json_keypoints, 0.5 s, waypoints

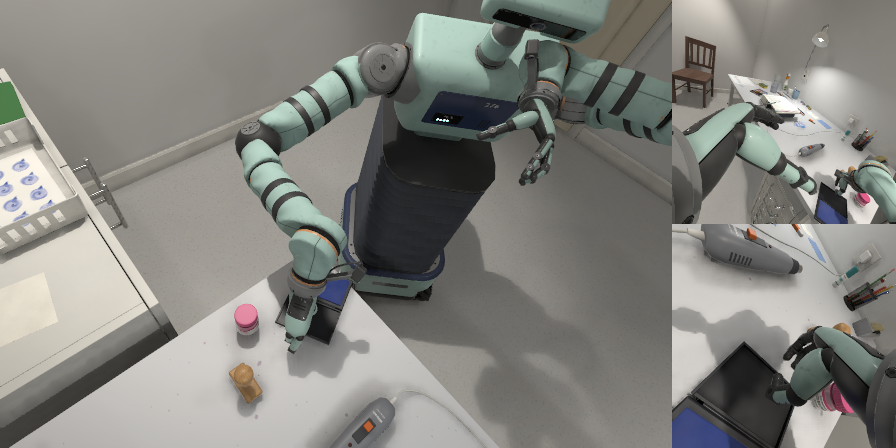R 655 -324 19, -13 5 -99, 95 -29 -14, 14, tips 14 21 90, 14 58 92, 5 37 63. L 444 -41 316, 51 -75 -42, -83 -55 -3, 81, tips 13 10 103, 18 -89 104, 3 -89 105. Camera 909 -334 719, -58 7 -81, -6 99 13
{"right": {"points": [671.2, -329.1, 137.9, 639.6, -318.7, 21.3, 671.4, -328.3, 16.7], "thumb": [14.0, 21.1, 90.2], "index": [14.2, 57.8, 91.8], "middle": [5.5, 36.8, 62.7]}, "left": {"points": [383.2, 49.1, 366.6, 402.4, -68.8, 314.9, 486.3, -13.3, 317.4], "thumb": [12.7, 10.3, 103.3], "index": [17.8, -89.0, 104.3], "middle": [3.4, -89.5, 105.3]}}

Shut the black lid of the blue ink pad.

{"right": {"points": [670.4, -327.7, 111.8, 638.6, -318.1, -4.7, 670.5, -327.8, -9.3], "thumb": [13.9, 21.6, 89.8], "index": [13.9, 57.9, 91.9], "middle": [5.5, 36.8, 62.2]}, "left": {"points": [382.8, 49.1, 366.5, 402.2, -68.8, 314.9, 486.0, -13.3, 317.5]}}
